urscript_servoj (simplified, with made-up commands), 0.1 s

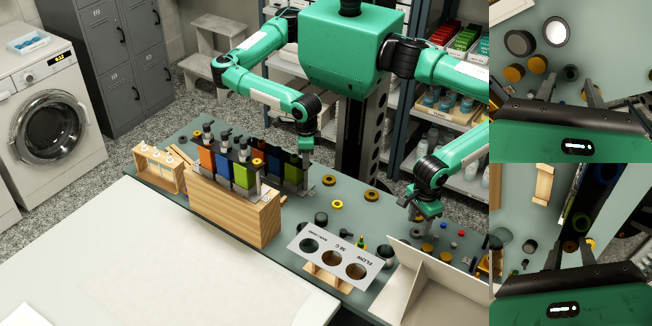R joints 89 -1 -86 83 -91 94 140, 531 144 132, -1 1 -100, -83 -56 0, 31. L joints 107 81 -118 104 -90 78 -7, 498 521 48, 1 0 -100, -50 -87 0, 52. Torso joints 618. Base. Camera 1535 810 1162, -56 -52 -65, -64 77 -7
right: servoj([1.5614, -0.0137, -1.4958, 1.4525, -1.5848, 1.6366, 2.4440])
right: rq_move(182)
left: servoj([1.8749, 1.4078, -2.0663, 1.8205, -1.5775, 1.3618, -0.1214])
left: rq_move(134)
set_torso([0.618])
set_base([0.000, 0.000, 0.0000])

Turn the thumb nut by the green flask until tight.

right: servoj([1.5658, -0.0141, -1.5011, 1.4543, -1.5854, 1.6335, 1.9839])
set_base([0.000, 0.000, -0.0002])
